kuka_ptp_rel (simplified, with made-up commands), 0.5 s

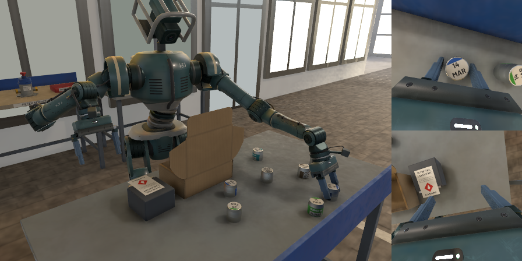R joints 18 65 -2 126 71 -97 21, 406 -341 199, 36 9 -93, 25 -97 1, 110. L joints 56 26 -31 41 32 -64 15, 684 402 26, 43 12 -89, 26 -97 -1, 60. Torso joints 400. Base. Camera 1292 -418 596, -85 39 -35, 42 91 0

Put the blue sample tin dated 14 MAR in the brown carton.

R: PTP_REL {A1 -0.10, A2 0.03, A3 0.09, A4 0.04, A5 0.02, A6 0.03, A7 0.01}
L: PTP_REL {A1 0.11, A2 0.62, A3 0.19, A4 1.63, A5 0.09, A6 -1.48, A7 0.27}
L: GRIP(29.6)
